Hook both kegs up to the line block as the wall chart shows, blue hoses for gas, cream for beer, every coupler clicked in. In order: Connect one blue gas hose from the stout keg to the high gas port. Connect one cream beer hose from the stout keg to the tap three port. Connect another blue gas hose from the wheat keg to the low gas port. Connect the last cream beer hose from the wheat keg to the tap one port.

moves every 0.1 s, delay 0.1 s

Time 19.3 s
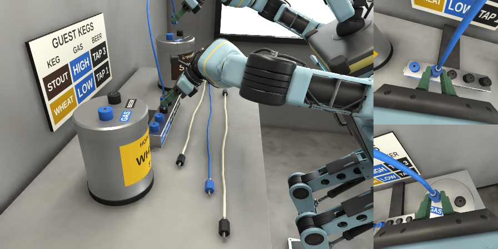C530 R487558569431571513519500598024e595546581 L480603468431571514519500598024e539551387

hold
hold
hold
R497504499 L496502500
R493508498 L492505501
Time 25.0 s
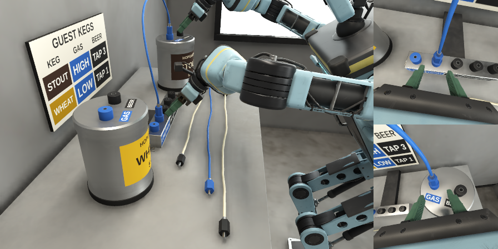C530 R495566566436576513509491599055e599548584 L486611466436576513527507596055e539553385

R522501503509489489500 L511500494488510492500
R522503504510489489500 L509500493488510492500
R521505506510488489500 L508501491488510492500
R521507508510488489500 L508501491488510491500
R521508509510488489500e508496503 L507501490488510491500e501494503
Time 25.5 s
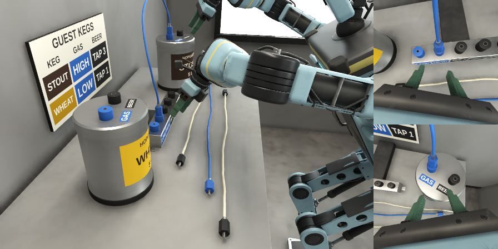C530 R507567568449584515485474595055e603547586 L492611461449586505547523586055e539550385

R521511510510488489500 L505502489489510492500e501494504
R521512511510489489500 L505503488489510492500
R520514511510489489500 L504503488488510492500
R518514512510488489500 L503503487488510492500
R518516514510488489500 L503503486488510492500
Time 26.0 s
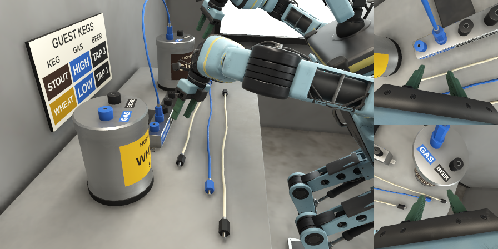C530 R518574574463590521458463583055e608547588 L494612455462592494565531569055e540547386

R517518514510489489500 L503503486488510492500
R516518515510489489500 L502503486488510492500
R515519516510488489500 L501503485488510492500
R514519516510488490500 L500503485488510492500
R513520516510489490500 L500503484488510492500
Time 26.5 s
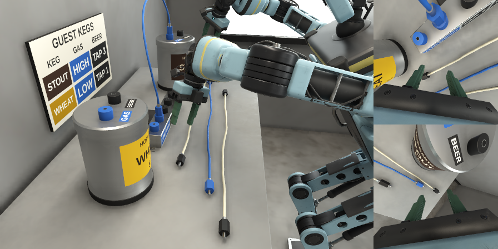C530 R527582581474592530436461566055e611550591 L495613448472594481580534549055e540548389

R512521517510489489500e505503503 L500503484488510492500
R511521517510488489500e504501502 L500503484488510492500
R509521517510488490500e502505502 L500503484488510492500
R507522517510489490500e502506502 L500503484488510492500
R505521517510489489500e500505501 L499502485489510492500
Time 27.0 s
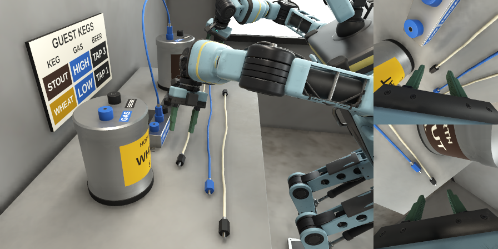C530 R533593590484589542416465542055e614552593 L495615440480591464592530525055e539549392

R504520516510488489500 L499503485488510492500
R502521516510488489500 L499502484488510493500
R501522516511488490500 L500502485488511493500
R498521516511488490500 L500501485488511492500e500500506
R496520515510488490500 L500501485488510492500e500500507
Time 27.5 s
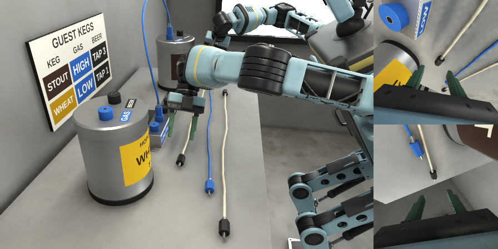C530 R535606600491581557403480514055e613555593 L494616430484583446598518498055e539550394

R495519514509489490500 L500501486489509493500e501498505
R494517513509490490500 L500501487489509493500
R494513511508491492500 L500500490491508494500
R494511508506493494500 L501501492493506495500
R496508506504495496500 L501500494495504497500
